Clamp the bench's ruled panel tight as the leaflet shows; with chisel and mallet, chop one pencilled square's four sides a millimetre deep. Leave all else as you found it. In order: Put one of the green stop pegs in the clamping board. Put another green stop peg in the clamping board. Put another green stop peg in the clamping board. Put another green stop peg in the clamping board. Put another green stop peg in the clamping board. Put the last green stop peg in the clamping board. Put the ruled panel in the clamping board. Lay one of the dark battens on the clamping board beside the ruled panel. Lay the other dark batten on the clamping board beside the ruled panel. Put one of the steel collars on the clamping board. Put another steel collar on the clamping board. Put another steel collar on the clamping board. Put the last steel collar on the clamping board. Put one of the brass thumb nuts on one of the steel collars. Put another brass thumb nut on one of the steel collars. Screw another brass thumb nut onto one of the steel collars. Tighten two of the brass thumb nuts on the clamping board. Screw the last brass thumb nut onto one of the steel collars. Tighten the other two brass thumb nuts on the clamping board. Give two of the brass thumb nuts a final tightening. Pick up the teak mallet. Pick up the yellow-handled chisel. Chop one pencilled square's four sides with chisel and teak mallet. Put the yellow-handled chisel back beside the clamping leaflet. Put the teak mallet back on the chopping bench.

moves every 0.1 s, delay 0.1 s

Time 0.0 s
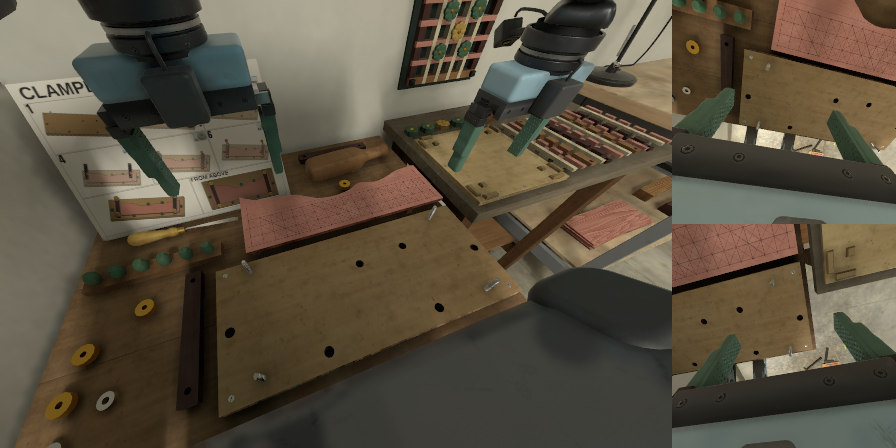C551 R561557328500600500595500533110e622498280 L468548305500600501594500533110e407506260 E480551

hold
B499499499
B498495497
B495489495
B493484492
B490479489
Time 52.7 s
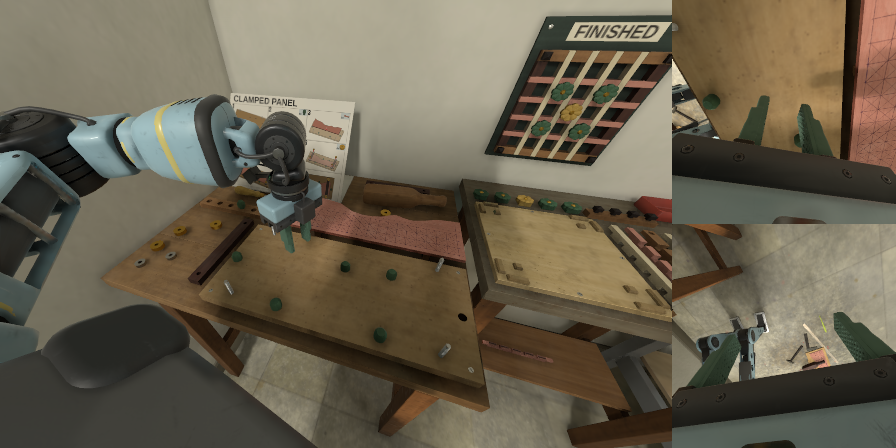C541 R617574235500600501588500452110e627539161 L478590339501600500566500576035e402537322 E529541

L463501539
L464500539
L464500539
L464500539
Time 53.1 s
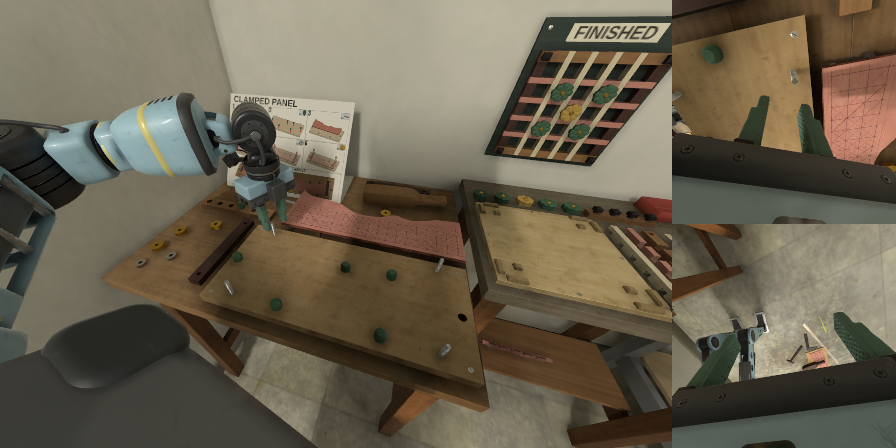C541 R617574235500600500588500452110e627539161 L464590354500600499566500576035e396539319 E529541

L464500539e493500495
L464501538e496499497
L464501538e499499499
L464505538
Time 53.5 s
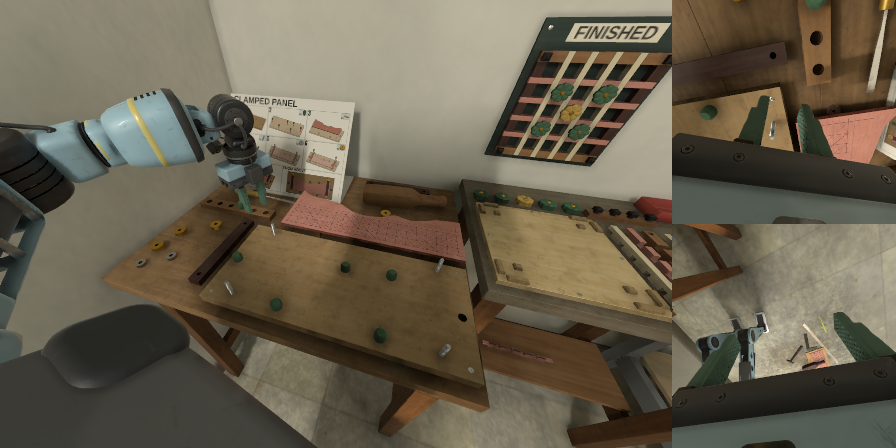C541 R617574235500600500588500452110e627539161 L446590373500600499565500576035e393539317 E529541

L465509539
L469514534
L475514527
L484511517
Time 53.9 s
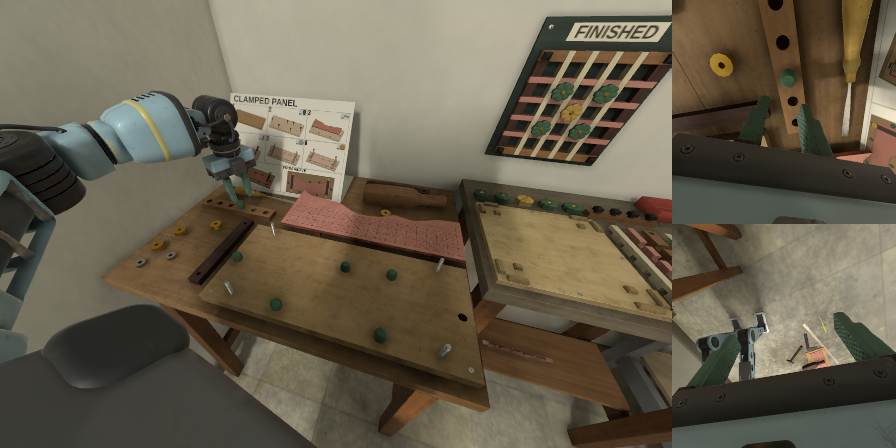C541 R617574235500600500588500452110e627539161 L434594386501600499565500576035e395541319 E529541

L494505508
hold
hold
hold
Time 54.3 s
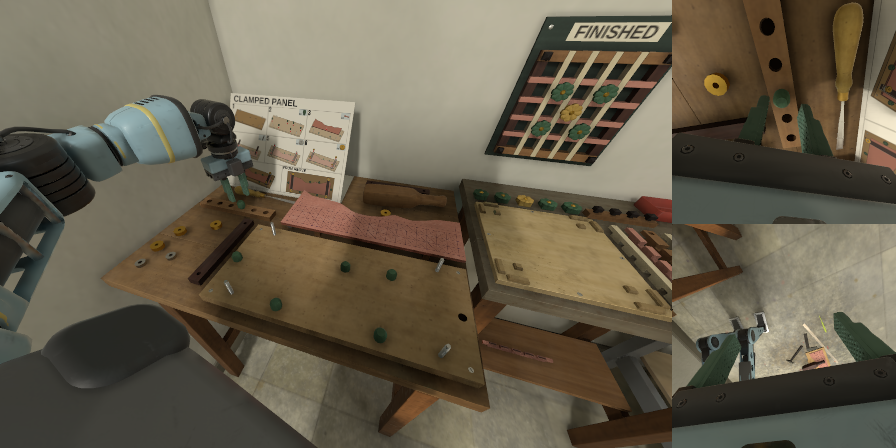C541 R617574235500600500588500452110e627539161 L431596389500600500566500576035e397542320 E529541

L499507498
L499514497
L499517498
L500514499
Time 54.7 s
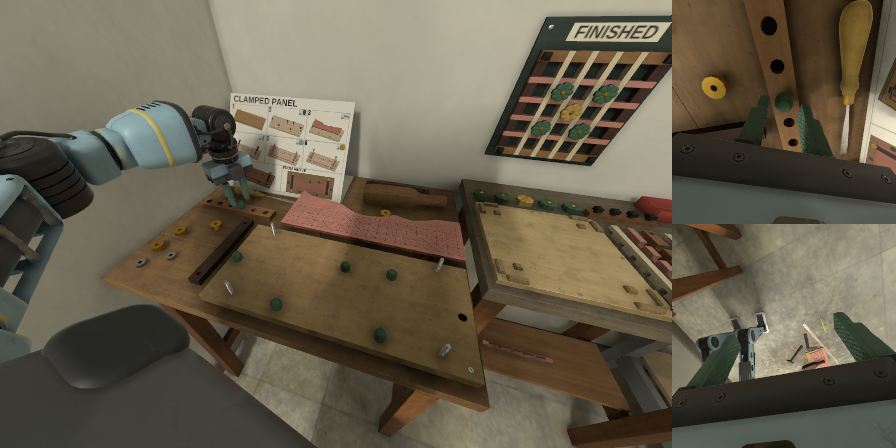C541 R617574235500600500588500452110e627539161 L431600388500600500565500576035e396543319 E529541

L500509500
L500503500501500500500
hold
L500500500500500500465
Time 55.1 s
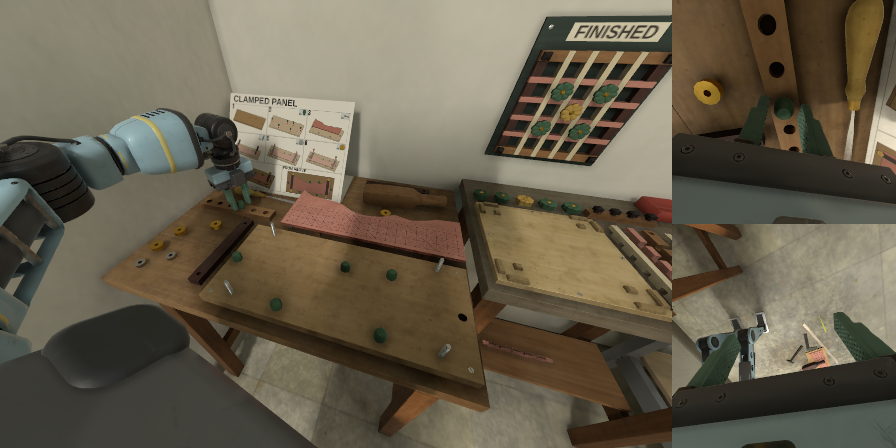C541 R617574235500600500588500452110e627539161 L431603388500600501565500576035e396544319 E529541

hold
L500500500
hold
hold
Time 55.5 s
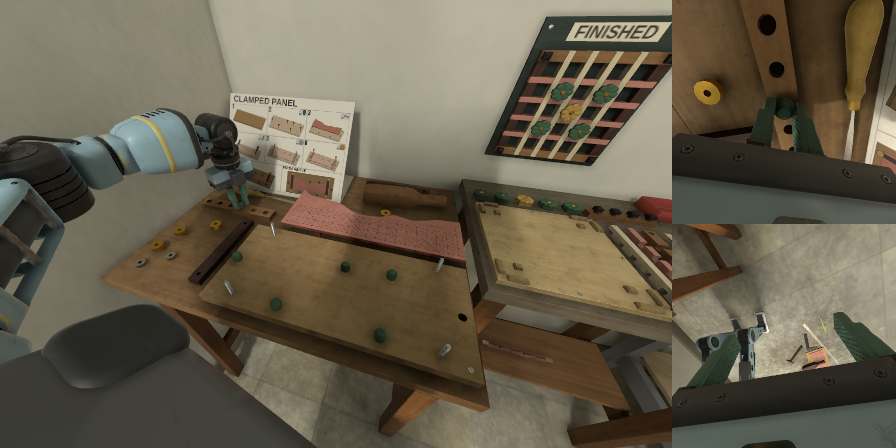C541 R617574235500600500588500452110e627539161 L431603388500600500565500576021e396544319 E529541

hold
L500484500
L503469498
L519469488
Re500500501 L535480477e500489499
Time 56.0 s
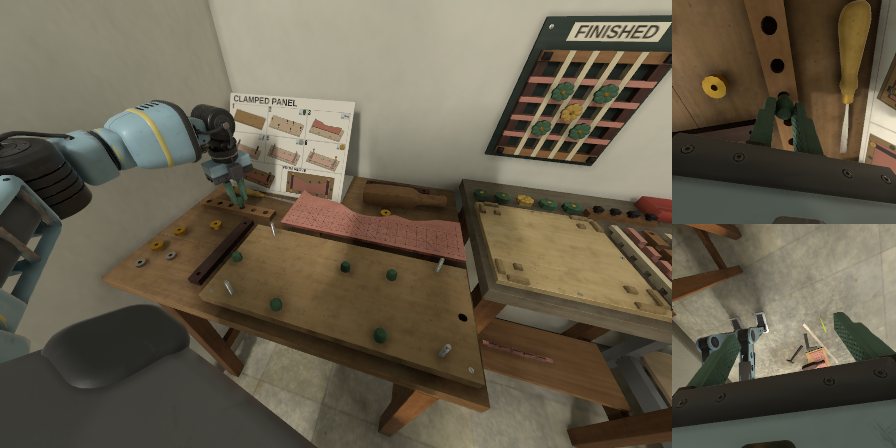C541 R617574235500600500588500452110e627539161 L432595387500600501565499576021e395542319 E529541

L544488471
L547491469
L547494469
L547496469
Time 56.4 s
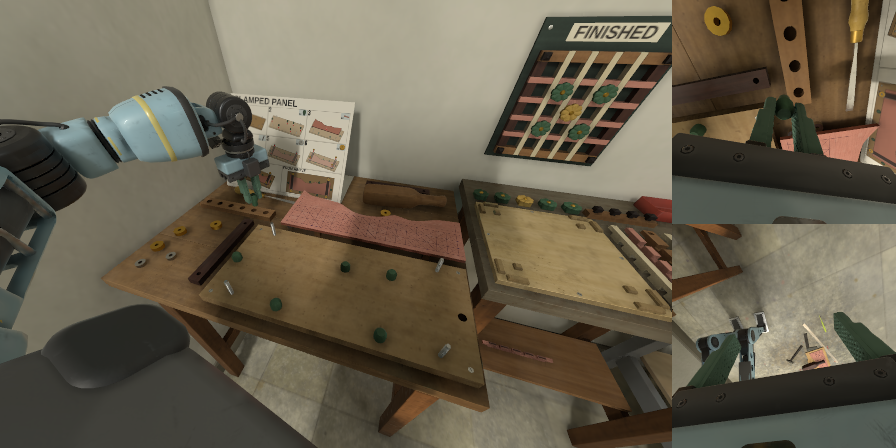C541 R617574235500600500588500452110e627539161 L448590376500600501565500576021e396539319 E529541

L547499468e515495507
L547500468e519495509
L547501469e521495509
L547501469e525496510
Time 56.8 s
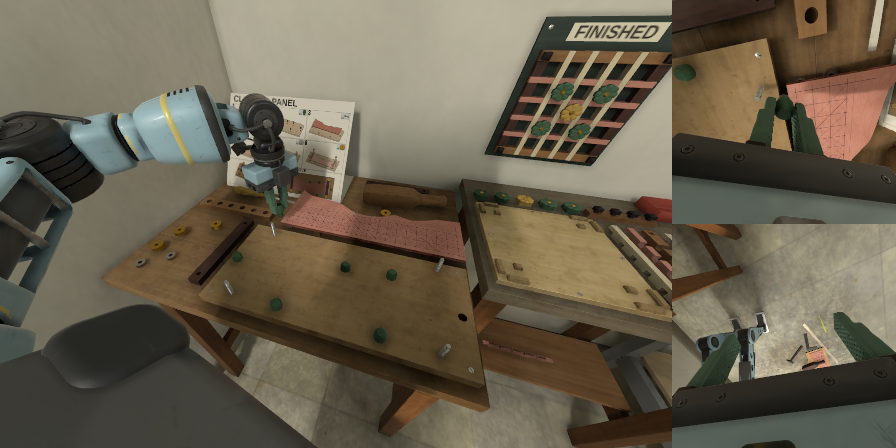C541 R617574235500600500588500452110e627539161 L471589361500600501565500576021e405537323 E529541

L547501469e528495510
L547501469
L547501469
L547501468
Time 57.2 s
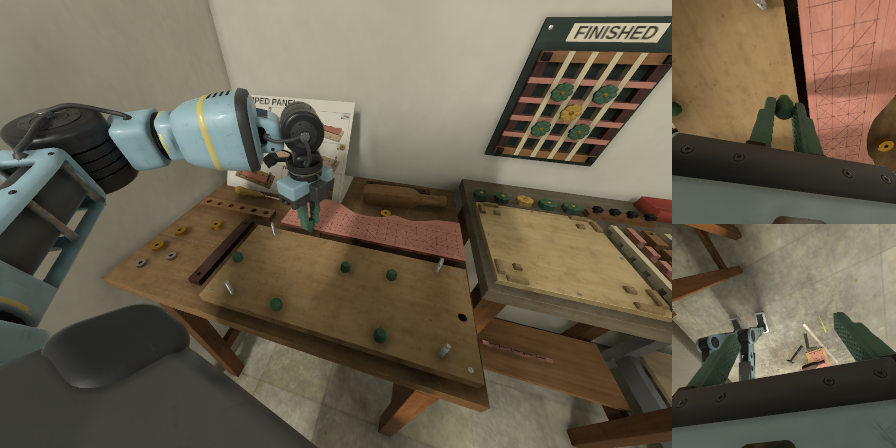C541 R617574235500600500588500452110e627539161 L489590349500600501565500576021e415536327 E529541

L547500469
L547500469e543494504
L547501469e545494502
L547501469e547495499
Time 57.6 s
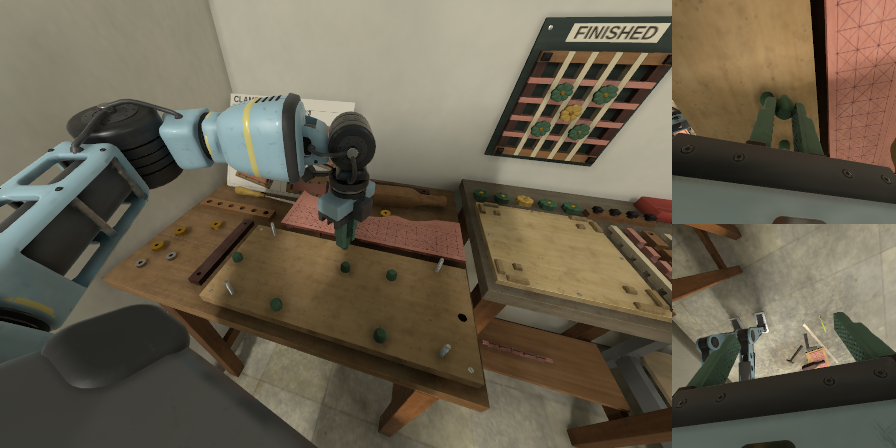C542 R617574235500600500588500452110e627539161 L512590334500600500565500576021e437533330 E529541

L547502469
L547504469
L547503469
L546507469
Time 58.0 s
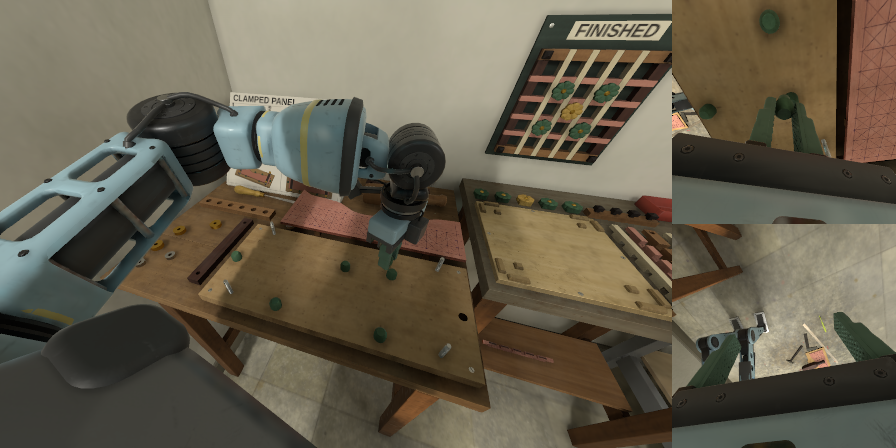C541 R617574235500600500588500452110e627539161 L532590320500600500565500576021e458533327 E529541

L546510469
L545511470
L539510475
L530509481e530502484
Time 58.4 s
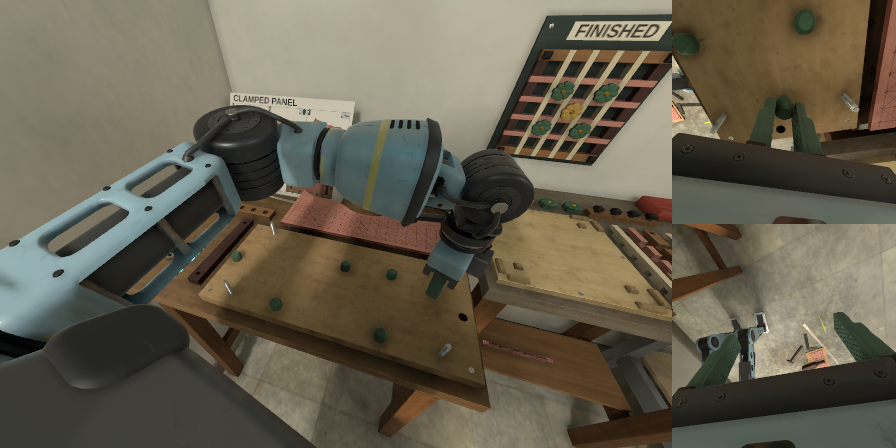C541 R617574235500600500588500452110e627539161 L552594307500600500566500576021e478536320 E529541

L516505489e515500491
hold
hold
hold
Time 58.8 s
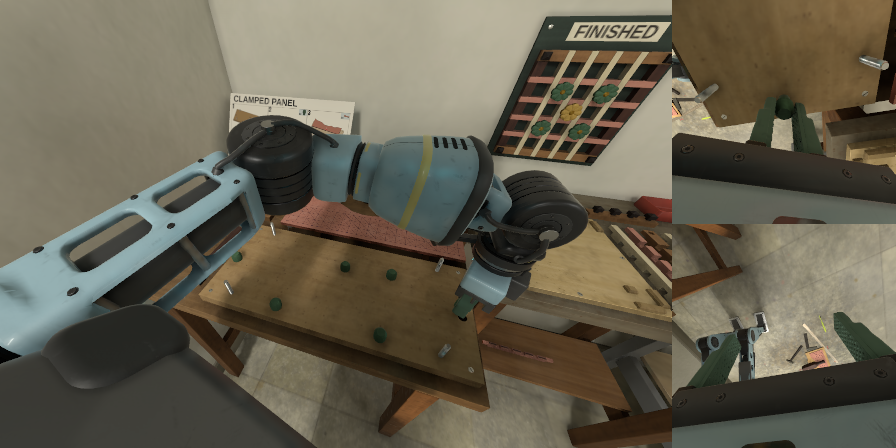C541 R617574235500600500588500452110e627539161 L558597303500600500565500576021e482536317 E529541

L505502497
L510503495
L508504496
L503506498
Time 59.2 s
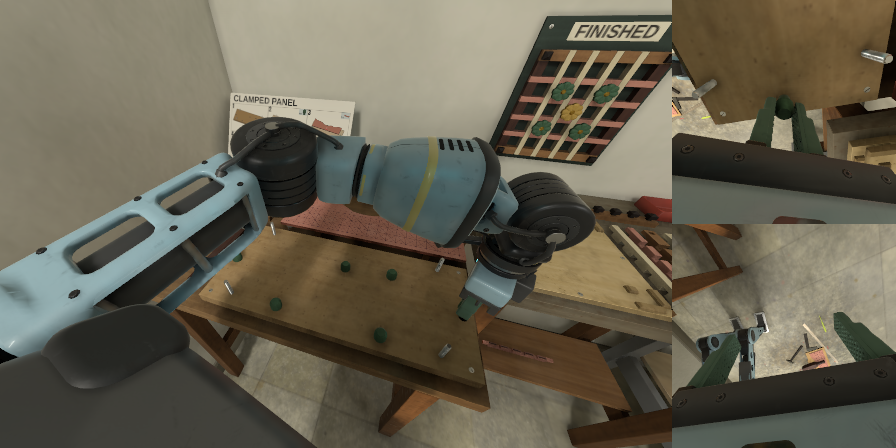C541 R617574235500600500588500452110e627539161 L560597302500600500566500576021e484537316 E529541

L500508500
L499510500
L499511500
L500511500
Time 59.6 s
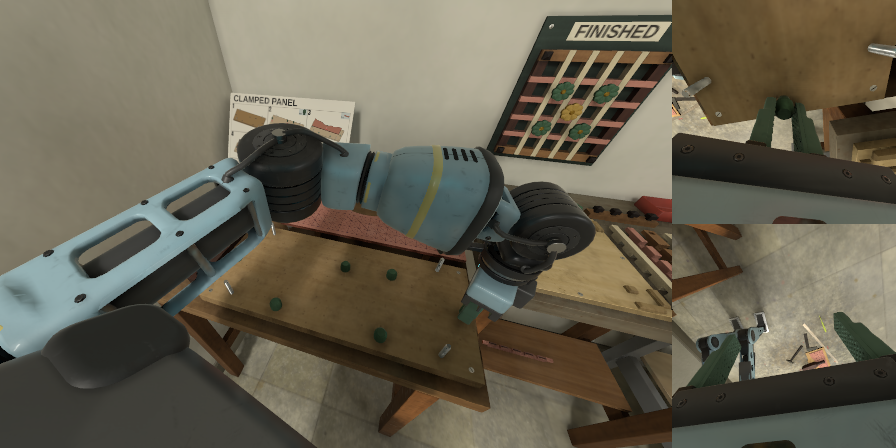C541 R617574235500600500588500452110e627539161 L560600301500600500566500576021e485539316 E529541

hold
L500502500
hold
hold
L500501500500500500511
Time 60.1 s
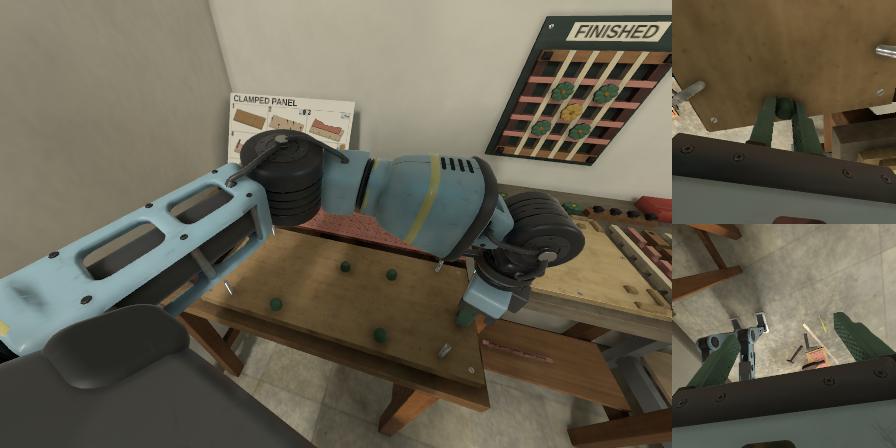C541 R617574235500600500588500452110e627539161 L560603301500600500565500576021e485540316 E529541

hold
hold
hold
L499492501
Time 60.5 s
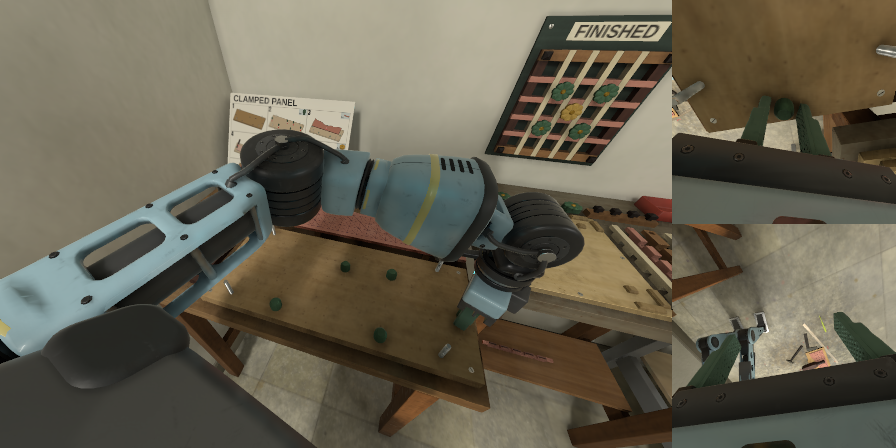C541 R617574235500600500588500452110e627539161 L560603301500600500565500576032e485540316 E529541

L499477501
L494468509500498500500
L484467523500495500500
L476475535500492500540
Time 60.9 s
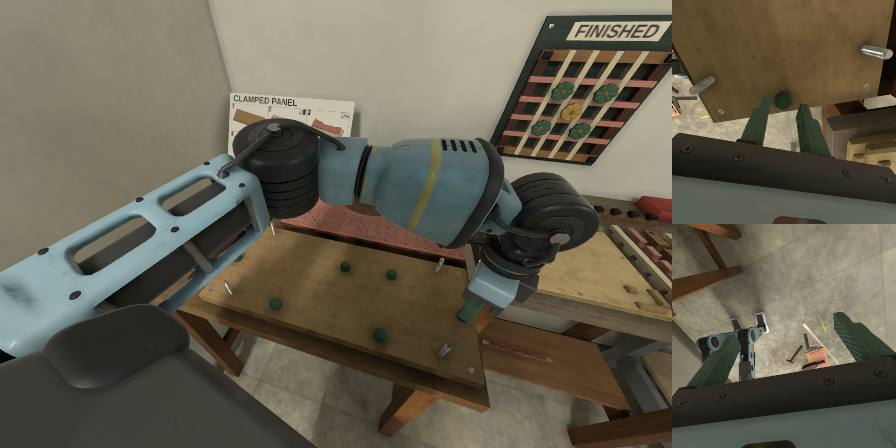C541 R617574235500600500588500452110e627539161 L559595303500600500565500576032e483536317 E529541

L471485542500492500540
L469494543500492501540
L469499544500492501540
L470500544500492500540e470500511
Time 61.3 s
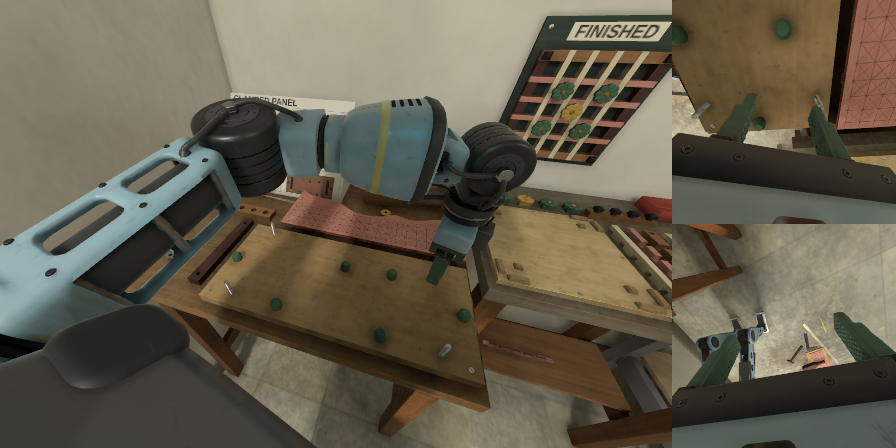C541 R617574235500600500588500452110e627539161 L546587322500600500554500584076e467533324 E529541

L469500545500491500527e470499509
L469500544500491500500e473498507
L469501544500492501500e477502506
L470502544501492500500
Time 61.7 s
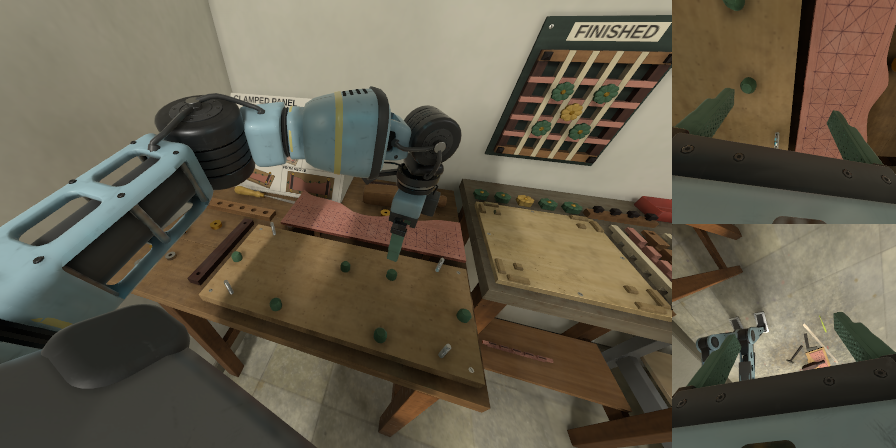C541 R617574235500600500588500452110e627539161 L534588339500600500544500590110e458532327 E529541

L470507543501492500500
L472512539500493500500
L478512531500494500500
L486509520500496500500
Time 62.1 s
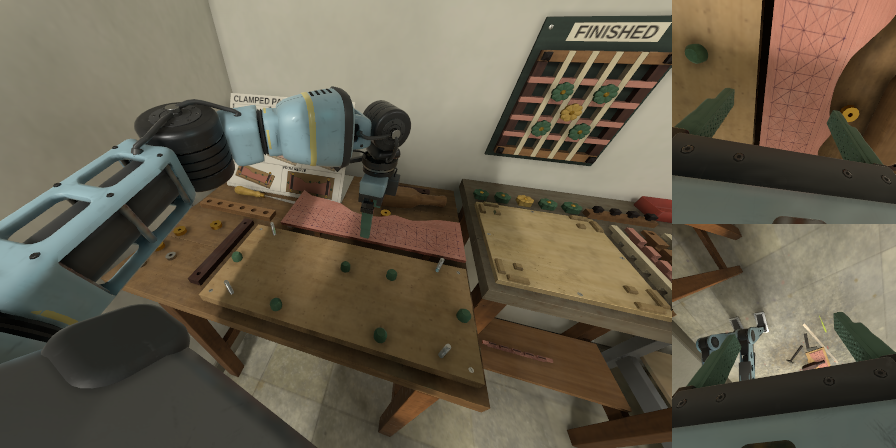C541 R617574235500600500588500452110e627539161 L520591359500600500533500595110e448537329 E529541

L494505509
L499501502
L501500499501500501500
hold
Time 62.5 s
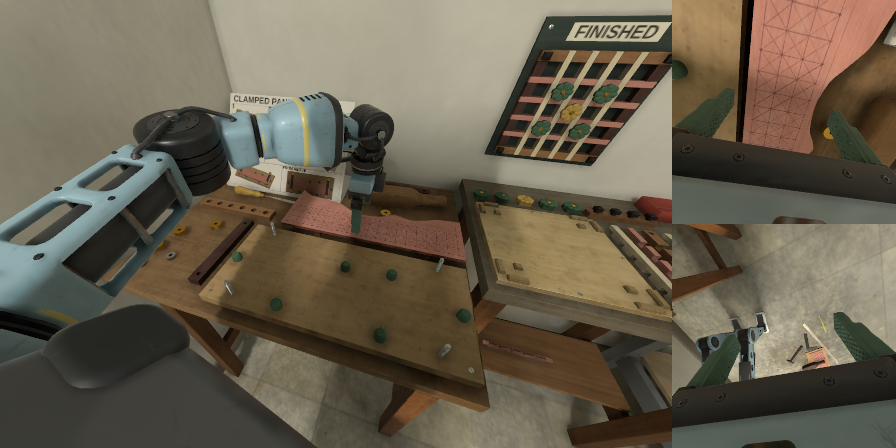C541 R617574235500600500588500452110e627539161 L518593363500600500530500595110e448537330 E529541

hold
L500510500500499500500
L500520499
L500523499
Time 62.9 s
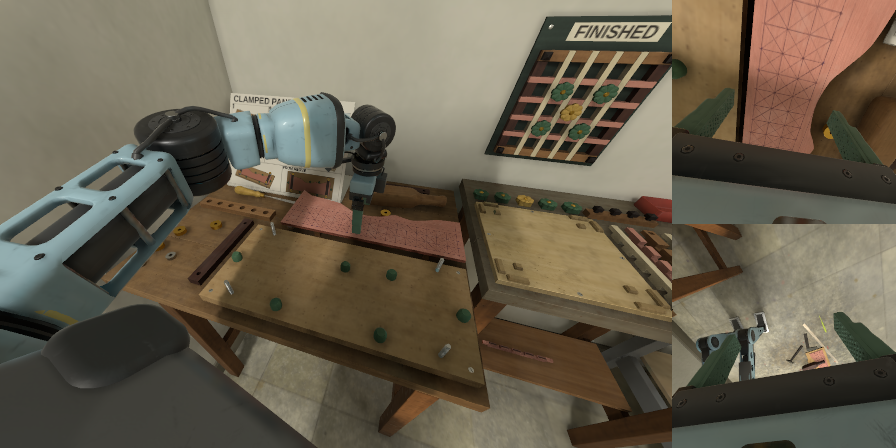C541 R617574235500600500588500452110e627539161 L518594363500600501530500596110e448538330 E529541

L500518499500499499500
L500510499
hold
hold
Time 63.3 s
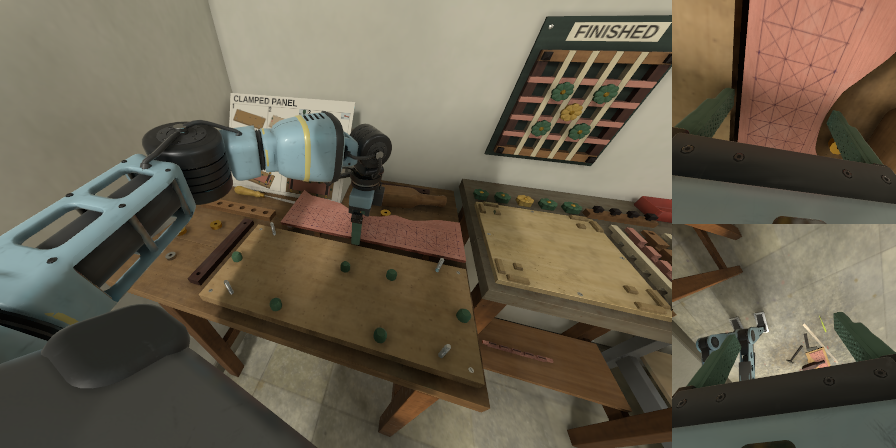C541 R617574235500600500588500452110e627539161 L518602362500600500528499596110e448542330 E529541

L500500500500500500460
L500500500500500500460
L500500500500500500460
L500499500500501500490
